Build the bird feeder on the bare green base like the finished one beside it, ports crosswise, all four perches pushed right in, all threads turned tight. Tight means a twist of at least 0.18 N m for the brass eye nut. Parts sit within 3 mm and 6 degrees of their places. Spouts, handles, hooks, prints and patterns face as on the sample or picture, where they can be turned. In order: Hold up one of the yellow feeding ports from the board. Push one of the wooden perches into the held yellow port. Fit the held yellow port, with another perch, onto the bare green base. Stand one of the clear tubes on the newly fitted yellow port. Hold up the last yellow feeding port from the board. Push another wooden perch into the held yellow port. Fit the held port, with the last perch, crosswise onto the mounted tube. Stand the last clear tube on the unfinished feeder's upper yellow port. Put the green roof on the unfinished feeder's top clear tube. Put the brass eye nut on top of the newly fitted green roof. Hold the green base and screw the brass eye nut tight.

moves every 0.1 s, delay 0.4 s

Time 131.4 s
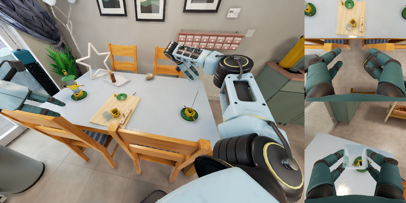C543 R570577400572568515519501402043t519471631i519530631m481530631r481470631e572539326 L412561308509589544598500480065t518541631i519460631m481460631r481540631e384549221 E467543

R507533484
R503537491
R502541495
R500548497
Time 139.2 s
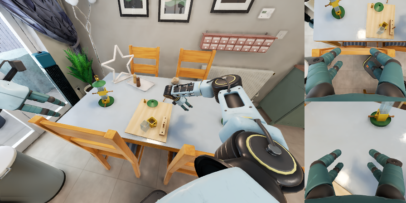C543 R566634386570569519527499404063t519460631i519539631m481539631r481461631e573557327 L412561308509589544598500480065t518541631i519460631m481460631r481540631e384549221 E467543

B509505500
hold
hold
hold
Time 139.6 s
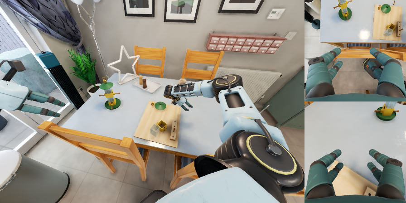C543 R567634385570569519527499404063t519460631i519539631m481539631r481461631e575557327 L413561308510589544598500480065t518541631i519460631m481460631r481540631e385549220 E467543

hold
hold
hold
hold
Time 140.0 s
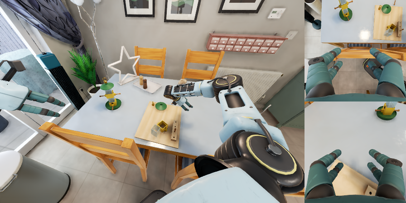C543 R566634386570569519527499404063t519460631i519539631m481539631r481461631e572557328 L412560308509589545598500480065t518541631i519460631m481460631r481540631e383549221 E467543

hold
E494500
E473501
E441502
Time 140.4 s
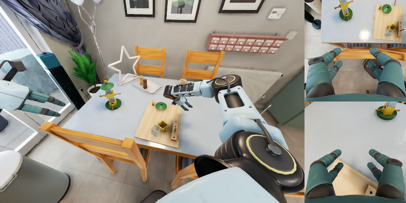C543 R566634386570569519527499404063t519460631i519539631m481539631r481461631e573557327 L412561308509589544598500480065t518541631i519460631m481460631r481540631e384549221 E467543

E409503
E389504
E387504
E405504
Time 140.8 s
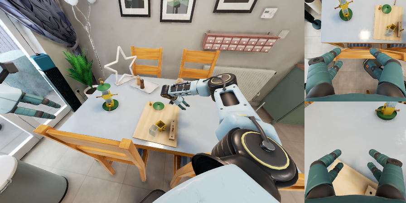C543 R550634392568569526536499407063t519460631i519539631m481539631r481461631e563557334 L405560299505589545599500489065t518541631i519460631m481460631r481540631e385549210 E461543

E438502
hold
hold
hold
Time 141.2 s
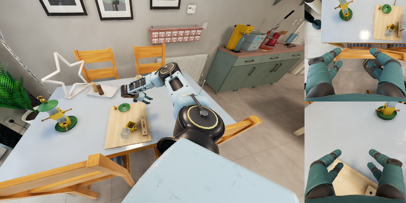C544 R472634397549569553574499433063t519460631i519539631m481539631r481461631e509556351 L383560250484589543594500535065t518541631i519460631m481460631r481540631e405549161 E435544

hold
hold
hold
R500495492t500495500i500505501m500505500r500495500
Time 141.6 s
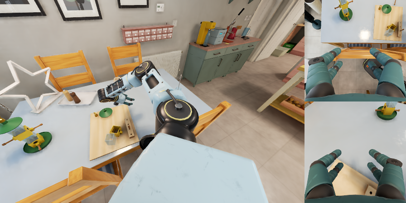C544 R454634393543569558581499441063t519460631i519539631m481539631r481461631e496556351 L382560237480589541589500545065t518541631i519460631m481460631r481540631e413549151 E428544

R499491483i500506501m500506500r500494500
R503487469t500495500i500505500
R508486456t500498500
R515487444500502500500
R520490437500506500500
R522493436500515499500
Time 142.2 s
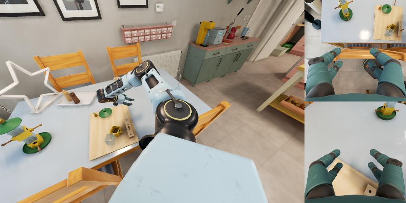C544 R454633390543569559581499442071t519456631i519543632m481543631r481457631e497556352 L382560237480589541589500545065t518541631i519460631m481460631r481540631e413549151 E428544

R521495440499523499500
R518497449499531498500e484503496
R515498457499535499500e484502496
R512499464499537499500
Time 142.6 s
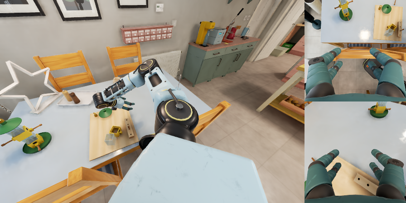C544 R458629373544569558579500439074t519455631i519545631m481545631r481456631e501555353 L382560237480589541589500545065t518541631i519460631m481460631r481540631e413549151 E428544

R509499468499538499500
R507500473499539499500
R506501476500539499500
R504501479500538499500
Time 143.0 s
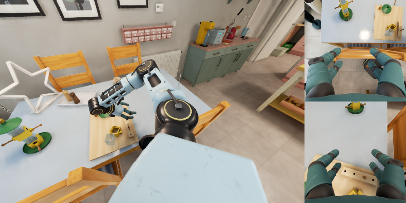C544 R464628356560569540556500417074t519455631i519545631m481545631r481455631e497555352 L382560237480589541589500545065t518541631i519460631m481460631r481540631e413549151 E428544

R503501482500538499500
R502501485499538499500
R501502487499538499500
R500502489499538500500
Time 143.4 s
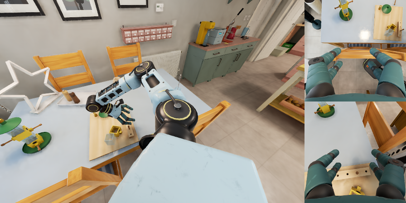C544 R467628347572569511516499401074t519455631i519545631m481545631r481455631e496557351 L382560237480589541589500545065t518541631i519460631m481460631r481540631e413548151 E428544

R498502491500538500500e510501503
R497502492500537500500
R496503494500537499500
R495503495500537500500
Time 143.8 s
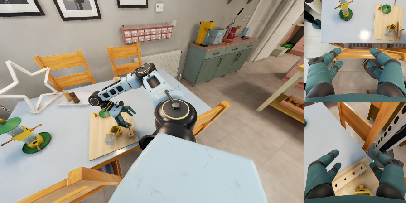C544 R467629341571568480474499403074t519455631i519545631m481545631r481455631e498559352 L382560237480589541589500545065t518541631i519460631m481460631r481540631e413548151 E428544

R494504498500538500500
R492504499500538500500
R490504501500538500500
R488505502499538500500
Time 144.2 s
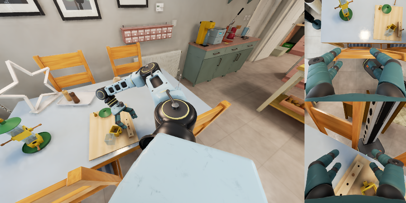C544 R465629338557567453437499423074t519455631i519545631m481545631r481455631e503559353 L382559237480589541589500545065t518541631i519460631m481460631r481540631e413548151 E428544

R486505504499537500500e517498501
R483507507500537500500
R479509511500537500500
R471513516500533500500
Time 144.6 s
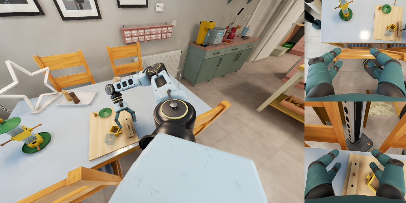C544 R462631338532567434410500456074t519455631i519545631m481545631r481455631e511559354 L382559237480589541589500545065t518541631i519460631m481460631r481540631e413548151 E428544

R463517521500528500500
R459522523501518500500
R459525521
R468526513
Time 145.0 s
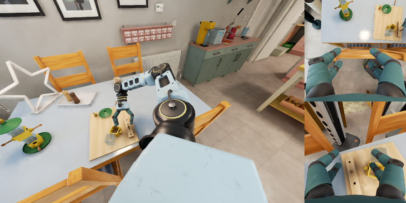C544 R455634340503567426400500496074t519455631i519545631m481545631r481455631e514560354 L381560237480589541589500545065t518541631i519460631m481460631r481540631e413549151 E428544

R478523505
R489516500501500501500
hold
hold
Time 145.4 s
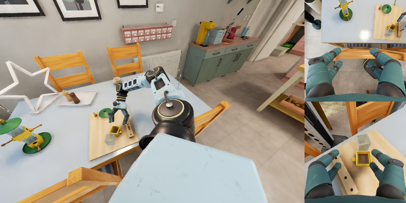C544 R442641348488567426401501516074t519455631i519545631m481545631r481455631e502567351 L381560237480589541589500545065t518541631i519460631m481460631r481540631e413549151 E428544

hold
hold
R500506496e498509497
R500513493e497514495
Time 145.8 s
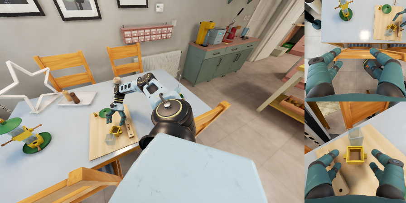C544 R438647349488567427401500517074t519455631i519545631m481545631r481455631e497570349 L382560237480589541589500545065t518541631i519460631m481460631r481540631e413549151 E428544

R500520490e494518494
R500525488e493519492
R499525489e492520490
R499522490
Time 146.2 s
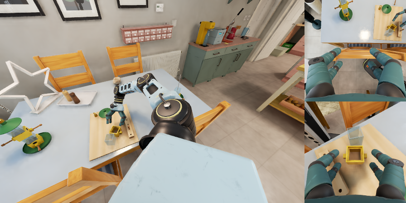C544 R437648348488567427401500517074t519455631i519545631m481545631r481455631e497572349 L382560237480589541589500545065t518541631i519460631m481460631r481540631e413549151 E428544

R500518492
R500514493
hold
hold
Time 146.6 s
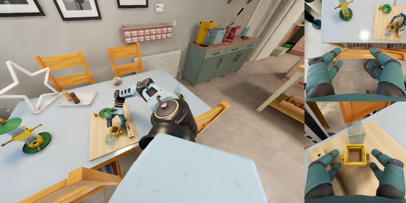C544 R437656345488567427401500516074t519455631i519545631m481545631r481455631e495578346 L382560237480589541589500545065t518541631i519460631m481460631r481540631e413549151 E428544

hold
Rt500505500i500494500m500494500r500505500
Rt500511500i500488500m500488500r500511500
Rt500511500i500488500m500488500r500511500
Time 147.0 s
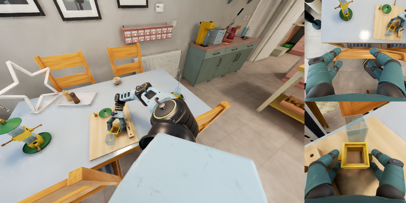C544 R437660343488567427401500517074t519455631i519545631m481545631r481455631e494580345 L382560237480589541589500545065t518541631i519460631m481460631r481540631e413549151 E428544

Rt500512500i500488500m500488500r500511500
Rt500501500i500495500m500499500r500506500
Rt500503499i500495499m500495499r500505499
Rt500512497i500481496m500481496r500518496
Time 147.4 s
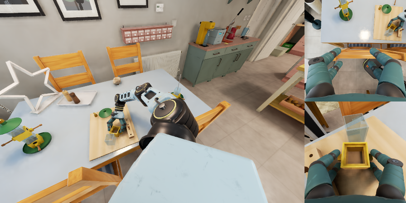C544 R437660343488567427401500517060t519462631i519538631m481538631r481461631e494580345 L382560237480589541589500545065t518541631i519460631m481460631r481540631e413549151 E428544

Rt500521495i500469491m500469491r500530492
Rt500523494i500466489m500465489r500534490
Ri500466489m500466489r500533490
hold
